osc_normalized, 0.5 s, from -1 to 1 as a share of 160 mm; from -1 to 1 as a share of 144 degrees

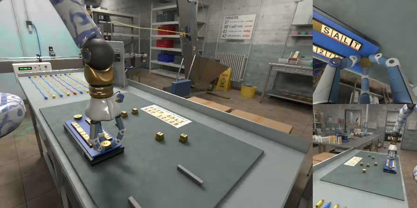R 389 -317 57, 0 -1 -100, 1 -100 1, 22, tips 0 -19 145, 16 10 145, -16 10 145. Base. Camera 223 -724 346, 61 71 -35, 76 -64 4

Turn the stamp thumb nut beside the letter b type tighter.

[-0.001, -0.002, 0.002, 0.001, 0.001, -0.227, 0.89, 0.000, 0.000, 0.000, -0.013, 0.008, -0.005, -0.016, -0.016, 0.004, 0.000, 0.000, 0.000]
